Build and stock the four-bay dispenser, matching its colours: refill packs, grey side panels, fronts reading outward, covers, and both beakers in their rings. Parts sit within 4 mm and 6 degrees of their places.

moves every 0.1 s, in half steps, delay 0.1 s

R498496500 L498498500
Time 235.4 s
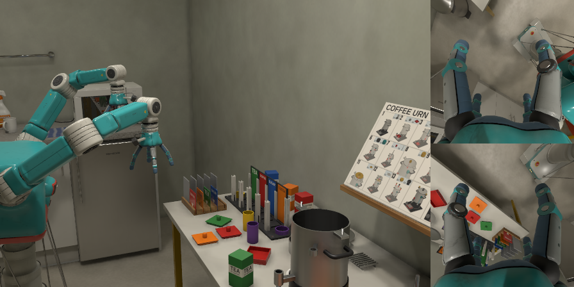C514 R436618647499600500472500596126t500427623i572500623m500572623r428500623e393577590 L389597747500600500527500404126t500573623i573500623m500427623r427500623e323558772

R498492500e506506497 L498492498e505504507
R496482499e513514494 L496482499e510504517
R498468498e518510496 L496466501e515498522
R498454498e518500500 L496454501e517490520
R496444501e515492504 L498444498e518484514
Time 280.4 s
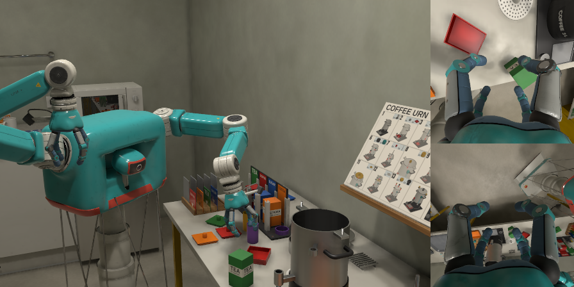C514 R401578529500600500557500582060t500463623i536500623m500536623r464500623e337557525 L513659588522596484577472442071t500542623i542500623m500458623r458500623e511592666

L470502423500524500500
L479500444500518500500
L488498471
hold
L500498500
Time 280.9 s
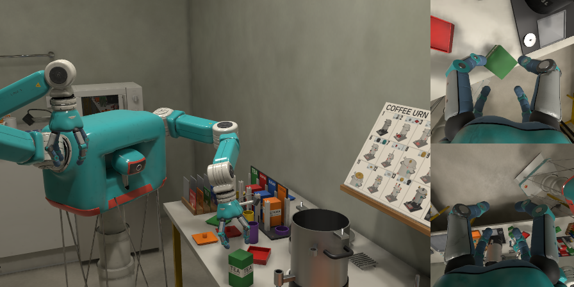C514 R401578529500600500557500582060t500463623i536500623m500536623r464500623e337557525 L508660575520596481568472432071t500542623i542500623m500458623r458500623e504594655

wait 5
L498496502
hold
L498496502
hold
hold
L512514496
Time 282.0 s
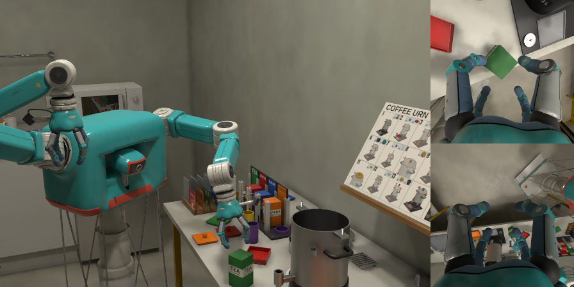C514 R401578529500600500557500582060t500463623i536500623m500536623r464500623e337557525 L508660575520596481568472433071t500542623i542500623m500458623r458500623e504594656

L523532491
L517548492
L506552497t500496500i496500500m500504500r504500500
L498544500t500495500i495500500m500505500r505500500
L500530502t500495500i495500500m500505500r505500500
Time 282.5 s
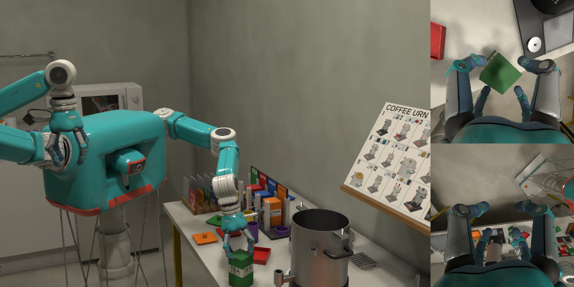C514 R401578529500600500557500582060t500463623i536500623m500536623r464500623e337557525 L512672573520596481569473433066t500540623i540500623m500460623r460500623e501602653

L500514500t500495500i495500500m500505500r505500500
L500504500t500495500i495500500m500505500r505500500
L498498500t500495500i495500500m500505500r505500500
Lt500495500i495500500m500505500r505500500
Lt500501500i495500500m500499500r500500499
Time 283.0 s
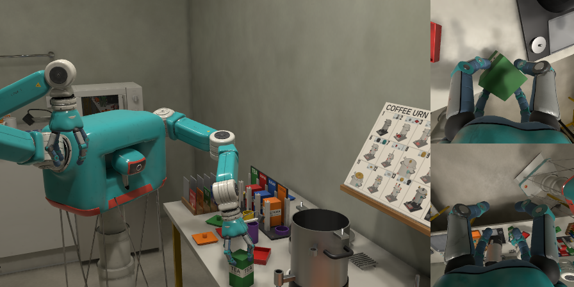C514 R401578529500600500557500582060t500463623i536500623m500536623r464500623e337557525 L512674573520596481569472433057t500535623i532500623m500464624r465500623e501603653

Lt500501500i498500500
L498494502t500495499i495500499m500507499r507500499
L498480502t500491498i490500497m500513497r513500497
L500462502500498500500t500489497i486500496m500516496r516500496
L501448510500490500500
L503444524498482500500i486500496
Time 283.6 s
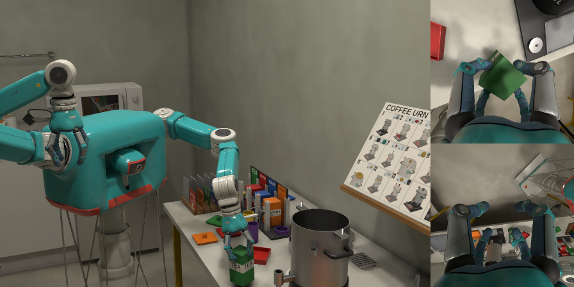C514 R402578529500600500557500582060t500463623i536500623m500536623r464500623e337557525 L512668574520596482570472435053t500533623i531500623m500466623r467500623e502599654

L509442541498474500500i487500496
L513444553500468500500e531456538
L512448561500464502500
L512448563500464500500
L514450565500464500500
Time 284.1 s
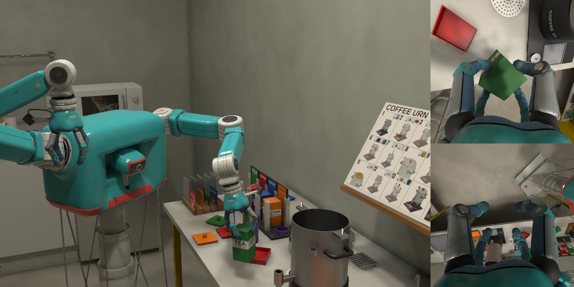C514 R401578529500600500557500582060t500463623i536500623m500536623r464500623e337557525 L515654588525596487586472458053t500533623i531500623m500466623r467500623e511589665

L514450565500464500500
L514452565502464500500
L514454565502464500500
L514454565500466500500
L514454565500466500500
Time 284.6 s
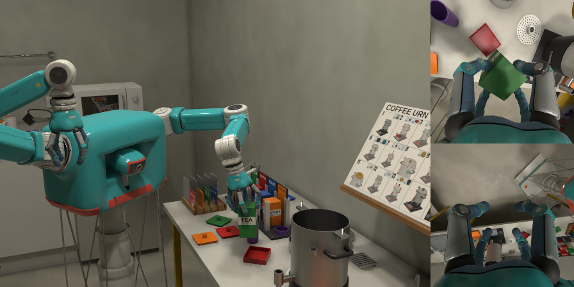C514 R402578529500600500557500582060t500463623i536500623m500536623r464500623e337557525 L520642605527596496595472488053t500533623i531500623m500466623r467500623e516581678

L514454565500464500500
L512456565500464500500
L515456567500464500500
L515456567500466500500
L515454567500466502500
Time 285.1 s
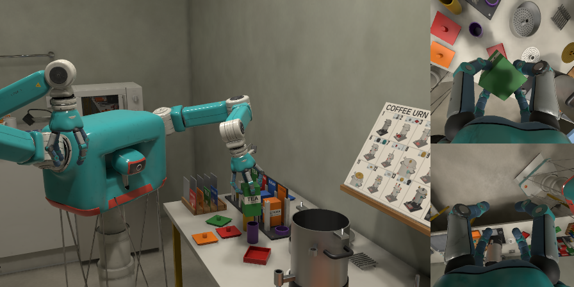C514 R402578529500600500557500582060t500463623i536500623m500536623r464500623e337557525 L524631623527596505594472520053t500533623i531500623m500466623r467500623e519574692

L514456565500466502500
L511462557502470500500
L510470543502476500500
L505482524500486500500
hold
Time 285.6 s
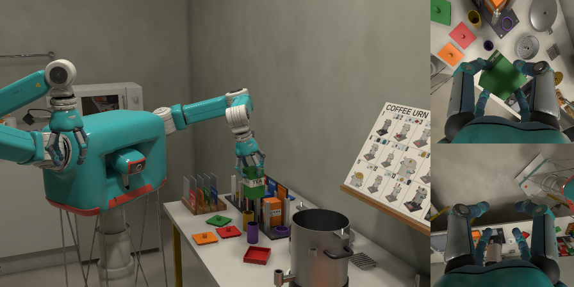C514 R401578529500600500557500582060t500463623i536500623m500536623r464500623e337557525 L527623636525596512587473542053t500533623i531500623m500466623r467500623e519570702

L498498502
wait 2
Lm501515496
Lm501515496
Lm501515496
Lm501514496
Lm501514496 B502500507
Lm501514496 B504500518
L500496502m501514496 B507500533
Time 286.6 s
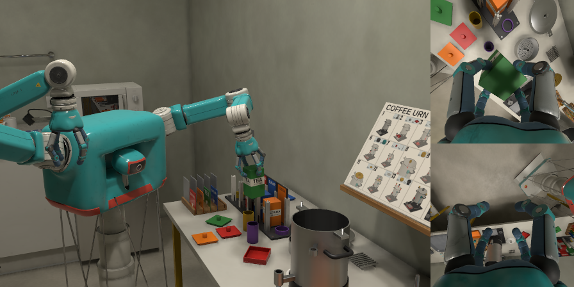C514 R404578529500600500556500583060t500463623i536500623m500536623r464500623e340557523 L528623638524596512586473543053t500533623i531500623m500466623r467500623e518570704

R500498502 Lm502514496 B510501546
R504498501 Lm502514496 B513503556
L502500502m502514496 B515504564
Lm502514496 B516505567
Lm502514496 B517508566
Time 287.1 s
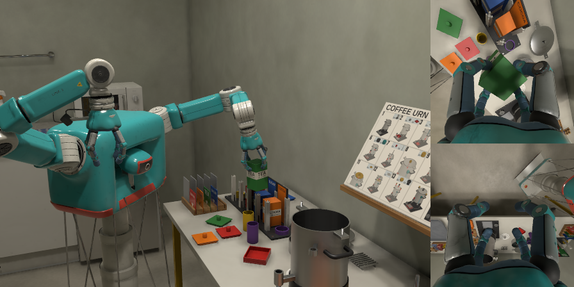C514 R434578529500600500538500593060t500463623i536500623m500536623r464500623e377557509 L533623661521596517576473559053t500533623i531500623m500466623r467500623e509570726

Lm502514496 B518510562
Lm502514496 B518512556
L502498500m502514496 B517514552
Lm502514495 B515516545
Lm502514495r515500495 B513519535
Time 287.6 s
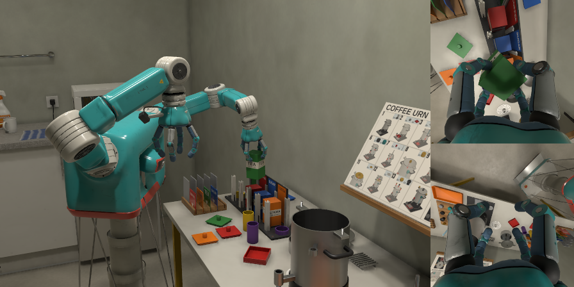C514 R476578538500600500510500600060t500463623i536500623m500536623r464500623e426557503 L533623693516596522556473579053t500533623i531500623m500466623r467500623e492570748

Lm502514495 B510520524
Lm502514496 B506522513
R496498499 L500496498m502514496 B503523501
L496494497m502514496
R492496499 Lm502514496
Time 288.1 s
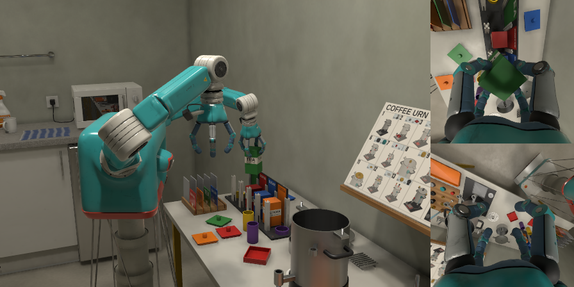C514 R492578544500600500500500600060t500463623i536500623m500536623r464500623e442557503 L534623704513596524547473584053t500533623i531500623m500466623r467500623e489570753

Lm502514496
Lm502514496
Lm502514496
Lm502514496
Lm502514496
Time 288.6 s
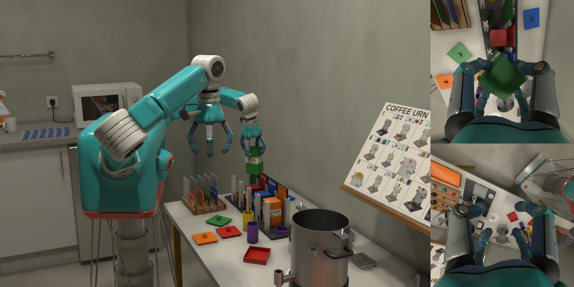C514 R491578544500600500501500600060t500463623i536500623m500536623r464500623e440557503 L534623703514596524548473583053t500533623i531500623m500466623r467500623e490570752

Lm502514496
Lm502514496
Lm503514496
L497498504500502500500m503514496r514500496 B500500500
L491502521502512500500m503514496
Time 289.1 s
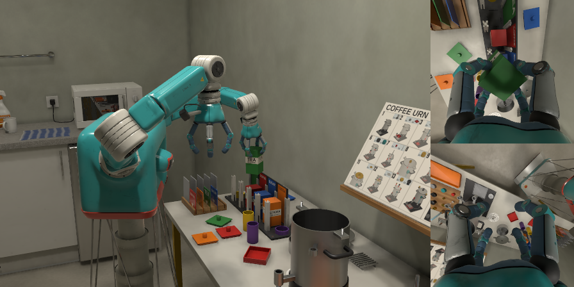C514 R491578544500600500501500600060t500463623i536500623m500536623r464500623e440557503 L534623703514596523549473583053t500533623i531500623m500466623r467500623e491570752

L489510540502522498500m503514496
R498496502 L477512557502528498500m503514496
R495494505 L468512569504532498500m503514496
L473514570504536498500m503514496
L478516567504536498500m503514496
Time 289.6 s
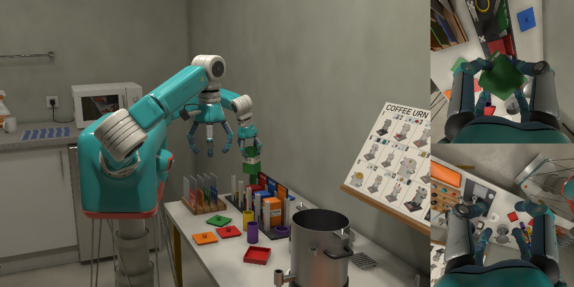C514 R491577544500600500501500600060t500463623i536500623m500536623r464500623e441557503 L530626716521595522566470569053t500533623i531500623m500466623r467500623e479571767

L478516565502536498500m503514496
R494498499 L476514566501536496500m503514496
L476514566503536496500m503514496
R496498497 L478516561503536496500m503514496
L481514555502532498500m503514496
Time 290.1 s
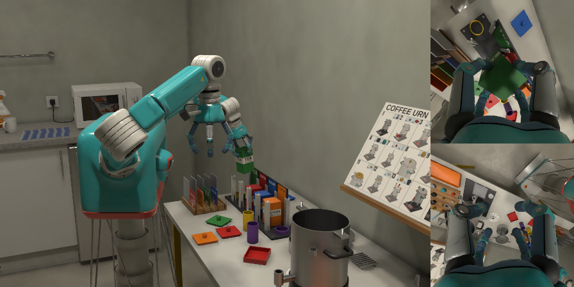C514 R491578544500600500501500600060t500463623i536500623m500536623r464500623e440557503 L524631733530594516584466543053t500533623i531500623m500466623r467500623e459572780

L484510546502524498500m503514496
L491504525500514498500i486500496m503514496
L497498508m503514496
R500498500 Lm503514496
Lm503514496
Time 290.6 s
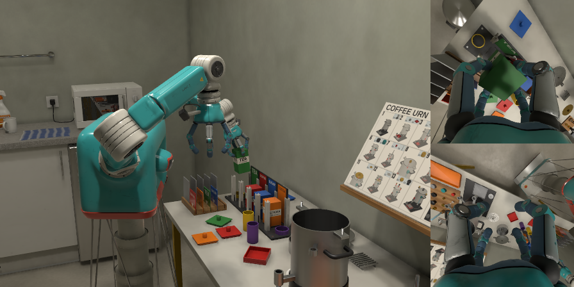C514 R491578544500600500501500600060t500463623i536500623m500536623r464500623e440557503 L522633741534593511589464530053t500533623i531500623m500466623r467500623e451571783

Lm503514497
Lm503514497
Lm503514496
Lm503515496
L502500502m503515496
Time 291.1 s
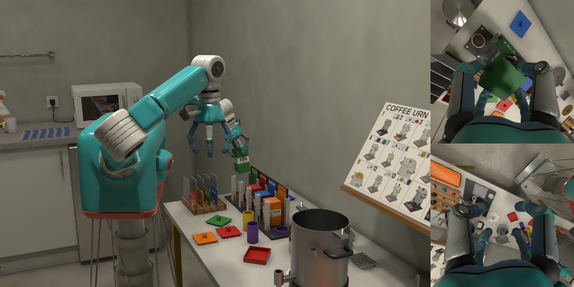C514 R491578544500600500501500600060t500463623i536500623m500536623r464500623e440557503 L522633741534593511589464530053t500533623i531500623m500466623r467500623e451571783

L508510503502500500500m503514496
L517524504m503514496
L519536504502500500500m503514496
L515546504m503515496
L506558503502500500500m503515496e520516495
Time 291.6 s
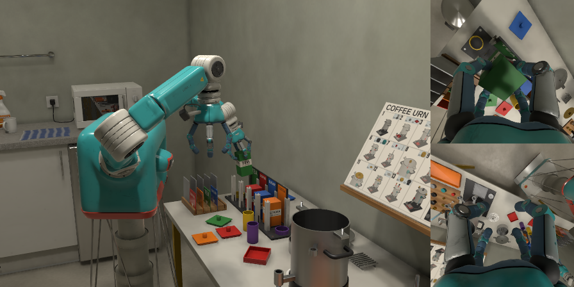C514 R491578544500600500501500600060t500463623i536500623m500536623r464500623e440557503 L525639742534593512588464529053t500533623i531500623m500466623r467500623e455575783

L502566502m503515496
L500568500m503514496
L498566500m503514496
L498556500m503515496
L498542500m504515496
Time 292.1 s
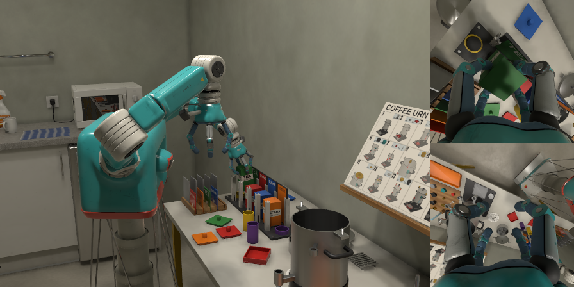C514 R491578544500600500501500600060t500463623i536500623m500536623r464500623e440557503 L526657742534593513589464529053t500533623i531500623m500466623r467500623e459581782

L498522498m504515496
L498506500m504515496
Lm504515496r513500496
Lm504515496
Lm504515496
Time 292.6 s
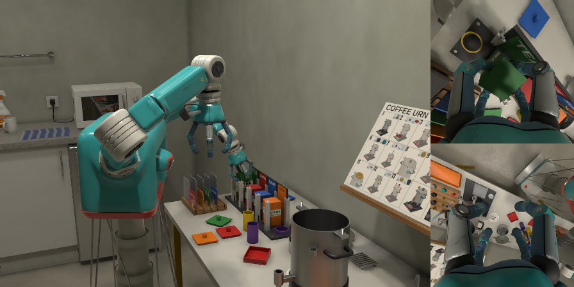C514 R491578544500600500501500600060t500463623i536500623m500536623r464500623e440557503 L526662742534593513588464529053t500533623i531500623m500466623r467500623e460583782

Lm504515496
Lm504515496
Lm504515496
L500500500m504515496
L498510500500500498500m504515496
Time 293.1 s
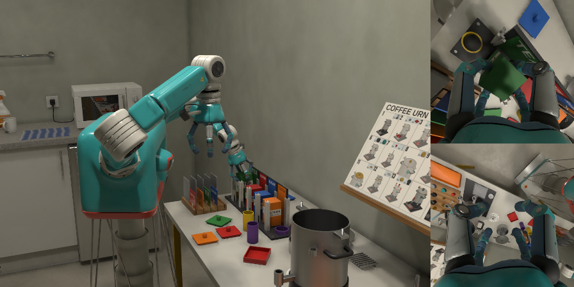C514 R491578544500600500501500600060t500463623i536500623m500536623r464500623e440557503 L526662742534593513589464529053t500533623i531500623m500466623r467500623e460583782

L496520499m504515496
L494522499499502496500m504515496
L496522499m504515496
L496520501m504515496
L500516500m504515496
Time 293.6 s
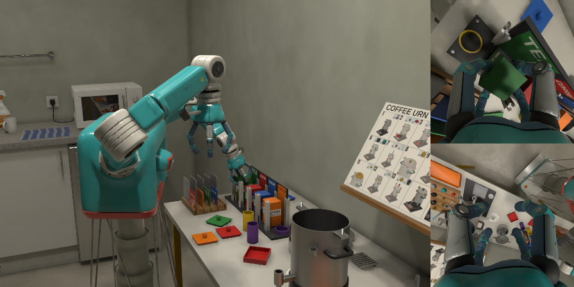C514 R491578544500600500501500600060t500463623i536500623m500536623r464500623e440557503 L525668742536593512588462529053t500533623i531500623m500466623r467500623e461586782

L502510502498498502500m504515496
L504504501497498506500m504515496
L504500501497500508500m504515496
L504498499497502508500t500494498i490500497m503510497r509500497
L502498500t500498499i497500499m501503499r503500499
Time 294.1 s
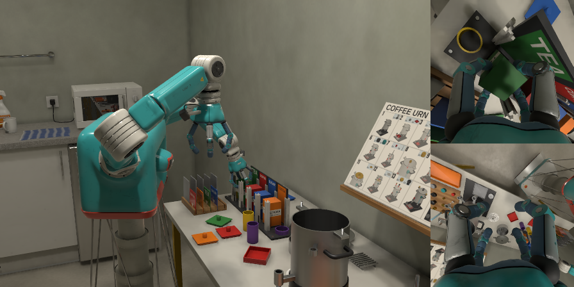C514 R491578544500600500501500600060t500463623i536500623m500536623r464500623e440557503 L526671742531594511590467530053t500533623i531500623m500466623r467500623e462587781

L500498500t500501500i501500500m500499500r499500500
Lt500502500i502500500m500498500r498500500
Lt500503500i503500500m500498500r498500500
Lt500502500i502500500m500498500
Lm500499500r499500500
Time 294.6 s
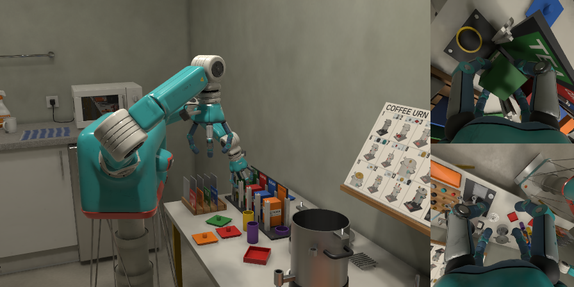C514 R491578544500600500501500600060t500463623i536500623m500536623r464500623e440557503 L526671742530595510590468530060t500537623i534500623m500464623r464500623e462587781

Lr501500500
Lr501500500
hold
hold
hold
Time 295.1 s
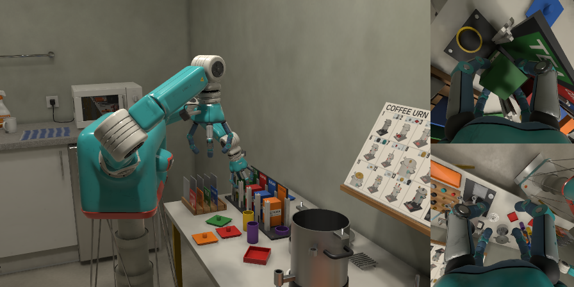C514 R491578544500600500501500600060t500463623i536500623m500536623r464500623e440557503 L526671742530595510590468530060t500537623i535500623m500463623r464500623e462587781

L498478500
L496456501t500496500i496500500m500504500r503500500e492474501
L490434499500502500500t500488500i488500500m500512500r511500500e481462507
L478424499499506504500t500488500i488500500m500512500r511500500e469456510
L456436506497518508500t500488500i488500500m500512500r511500500
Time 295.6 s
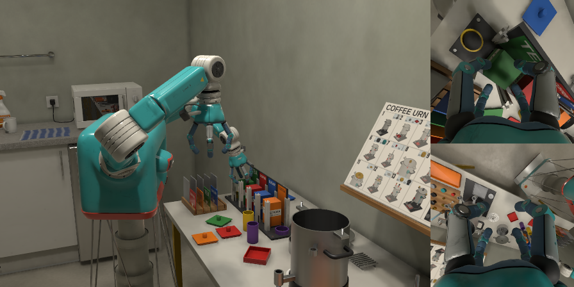C514 R491577544500600500501500600060t500463623i536500623m500536623r464500623e440557503 L525661742530595510590468529047t500529623i528500623m500469623r470500623e458580782

L435460512498530512500t500495500i494500500m500506500
L423474516498534514500t500495500i495500500m500506500
L419484516498534516500m500505500r504500500
L420490518498534516500t500497499i495500498m500505498r504500499
L420492518498534516500t500499500i499500500m500502500r502500500
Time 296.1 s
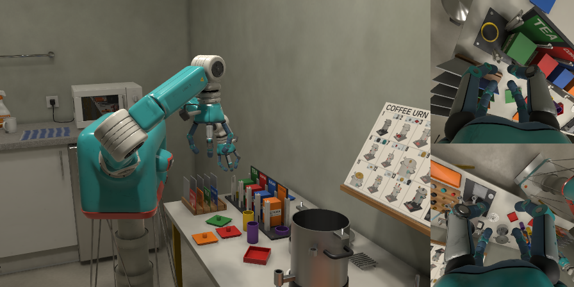C514 R491578544500600500501500600060t500463623i536500623m500536623r464500623e440557503 L507652746520598501598480503026t500520623i519500623m500480623r479500623e441572786

L418492519500534516500t500498499i496500498m500504498r503500499
L417494517502536516500t500494498i492500497m500508497r507500497
L419496516502536516500t500500501i502500501m500499501r500500501
L421496516504534514500t500502501
L429496515504528512500r497500502
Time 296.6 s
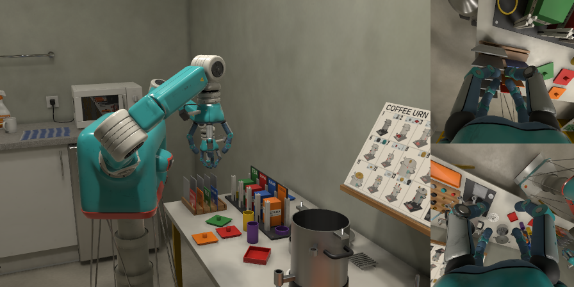C514 R491578544500600500501500600060t500463623i536500623m500536623r464500623e440557503 L485651750506600498596494472019t500517623i515500622m500484622r483500622e425567786

L443496513503524510500
L469498508503514508500i501500500m500499500
hold
hold
L500498500
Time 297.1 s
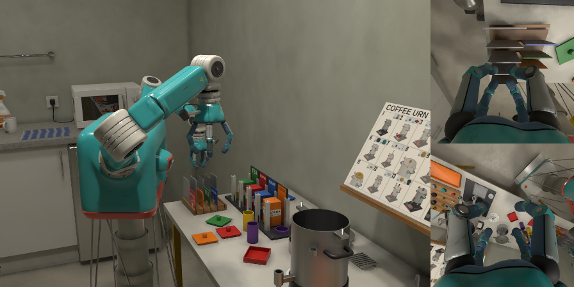C514 R491578544500600500501500600060t500463623i536500623m500536623r464500623e440557503 L475651752500600500591501458024t500519623i519500623m500481623r482500623e420565785

hold
hold
hold
hold
hold
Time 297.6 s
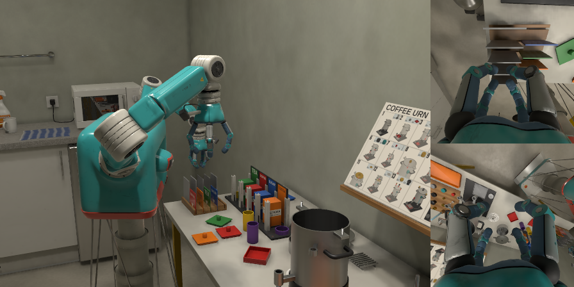C514 R491578544500600500501500600060t500463623i536500623m500536623r464500623e440557503 L475651752500600500591500459024t500519623i519500623m500481623r482500623e420565785

hold
L500498500
hold
hold
L504518498498500502500
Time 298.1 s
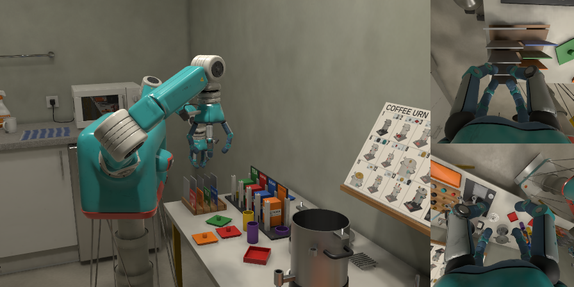C514 R491578544500600500501500600060t500463623i536500623m500536623r464500623e440557503 L475651752500600500591500459024t500519623i519500623m500481623r482500623e420565785

L510540497499500504500
L510552497499500504500
L506554497t500496500i496500500m500505500r504500500
L500544498t500495500i495500500r505500500
L498530500t500495500i495500500m500506500r505500500
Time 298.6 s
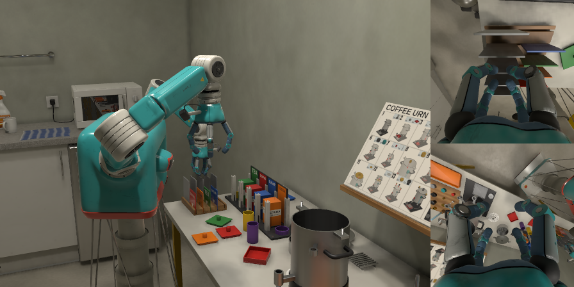C514 R491578544500600500501500600060t500463623i536500623m500536623r464500623e440557503 L477663752497600499591502459021t500517623i517500623m500483624r483500623e429570787

L498514500500500500500t500495500i494500500m500506500r505500500
Lt500495500i494500500m500506500r505500500
Lt500495500i494500500m500506500r506500500
Lt500495500i494500499m500506499r506500499
Lt500500499i498500499m500501499r504500499
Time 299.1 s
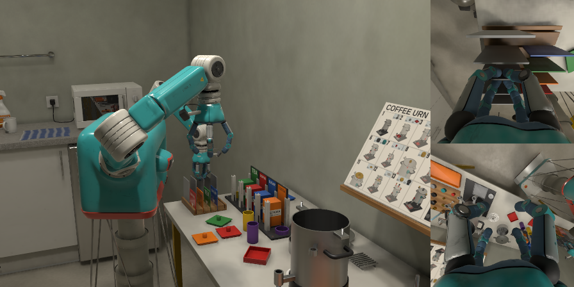C514 R491578544500600500501500600060t500463623i536500623m500536623r464500623e440557503 L477666752497600499591502459007t500510624i510500624m500490624r490500624e430571787

Lt500490493i484500490m500517489r516500490
L500496500t500480486i471500478m500530477r528500478
L500480500t500474480i464500466m500537466r535500467
L500462502500502500500i465500467m500535467
L502446500500508500500i466500468
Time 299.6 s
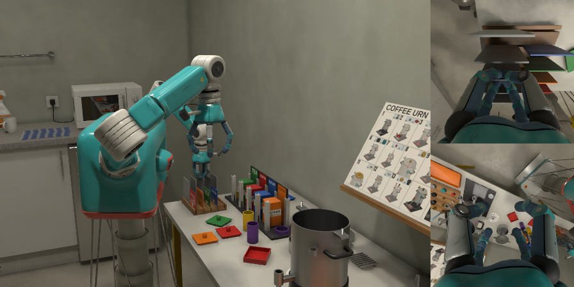C514 R491578544500600500501500600060t500463623i536500623m500536623r464500623e440557503 L477663752496600499591503459001t500507622i507500622m500493623r492500622e428569787

L502436500500514500500
L500428498502524500500t500477482
L500420498502532500500
L502416498502536500500
L503416496500536500500e475496497
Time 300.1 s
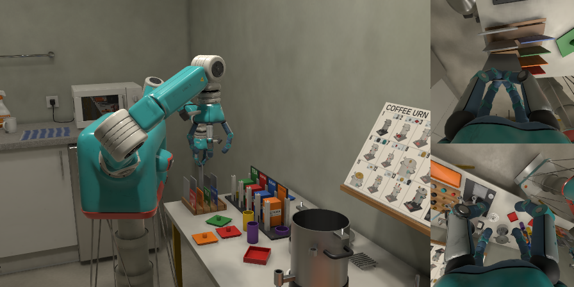C514 R491578544500600500501500600060t500463623i536500623m500536623r464500623e440557503 L477643751497600501579503438001t500507621i507500622m500493623r493500622e420564785

L505416493500538500500
L507418493502538500500
L509420493502536500500
L515418490502536498500
L518420486502536498500
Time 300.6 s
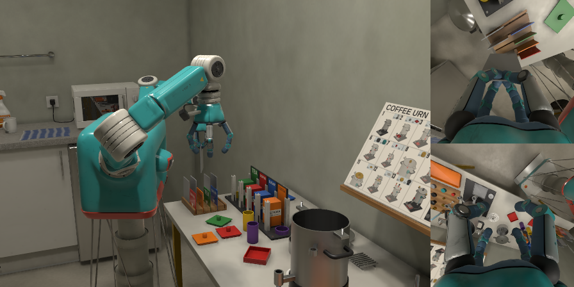C514 R491578544500600500501500600060t500463623i536500623m500536623r464500623e440557503 L479624750498600503556504417001t500507621i507500622m500493622r493500622e419564785

L520422483502536500500
L527426478502536500500
L535430473502538500500
L542440468500538500500
L550452463500536498500
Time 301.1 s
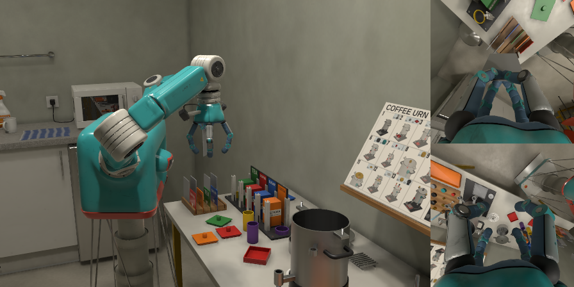C514 R491578544500600500501500600060t500463623i536500623m500536623r464500623e440557503 L487604744501600505525505403001t500507621i507500622m500493622r493500622e432563785

L557470458502536498500
L561486454502536498500
L563504454502536498500e578500478
L563516454500536498500e570502477
L561526456499536496500
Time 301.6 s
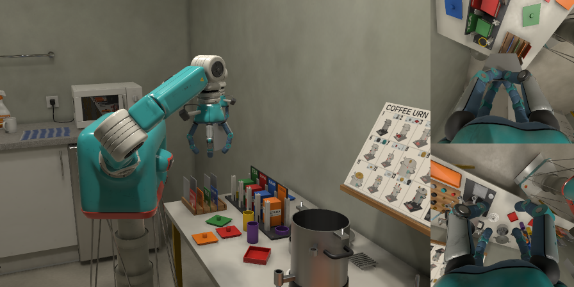C514 R491578544500600500501500600060t500463623i536500623m500536623r464500623e440557503 L503601733504600505491506401001t500507621i507500622m500493622r493500622e454563780

L557534458499536496500
L553540461502536498500
L553544461500534498500
L555552459500526498500
L557560458500516498500
